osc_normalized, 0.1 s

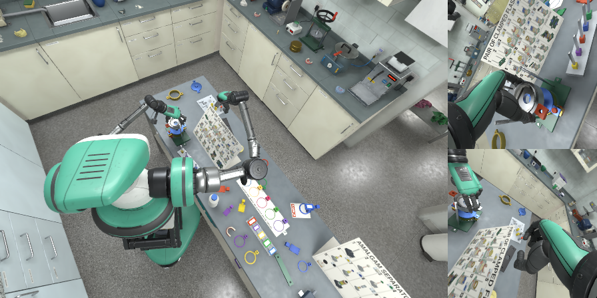R 466 -400 321, 0 0 -100, 92 39 0, 15, tips 17 26 106, 17 68 108, 6 44 74, -10 40 66, -22 39 60. L 495 -131 150, 15 0 -99, 5 100 1, 79, tips 15 1 125, 23 -95 127, 6 -92 126, -10 -43 56, -22 -41 51. Base. Camera -238 -261 1214, 45 -13 -88, -8 -99 10

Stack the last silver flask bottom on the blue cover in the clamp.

[0.000, 0.000, 0.000, 0.000, 0.000, 0.000, 0.67, 0.000, 0.000, 0.000, 0.000, 0.000, 0.000, 0.000, 0.000, 0.000, 0.000, 0.000, 0.000, 0.000, 0.000, 0.000, -0.003, 0.002, -0.044, 0.000, 0.000, 0.000, -0.33, 0.000, 0.000, 0.000, 0.000, 0.000, 0.000, 0.000, 0.000, 0.000, 0.000, 0.000, 0.000, 0.000, 0.000, 0.000, 0.000, 0.000, 0.000]
